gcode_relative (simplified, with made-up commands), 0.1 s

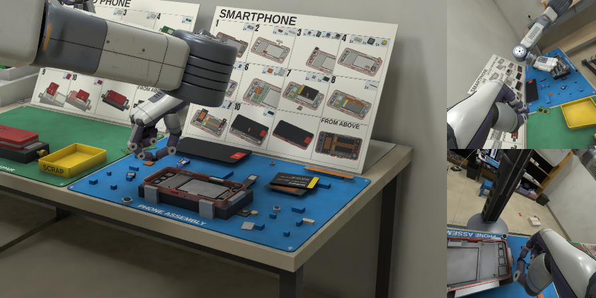R 508 -265 49, -11 4 -99, -69 72 10, 0, tips 17 35 106, 19 56 107, 7 45 65, -10 43 57, -22 41 52. L 664 -38 227, -5 -20 -98, -3 98 -20, 0, tips 14 -39 123, 21 -48 125, 4 -49 124, -12 -51 122, -28 -53 110. Base. Camera -652 -806 561, 88 31 -36, 32 -95 -1

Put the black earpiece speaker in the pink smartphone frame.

T1 G91 G1 X-3.3 Y-2.2 Z1.9 A-0.9 B-0.4 C-6.3 S0.0
